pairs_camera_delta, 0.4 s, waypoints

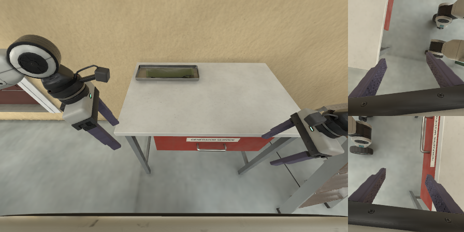R 353 120 485, -27 53 80, 8 -82 57, 90. L -193 55 435, 21 63 75, 33 68 -66, 90. Base. Head 0 52. Camera 1328, 0 -62 -79

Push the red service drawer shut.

done
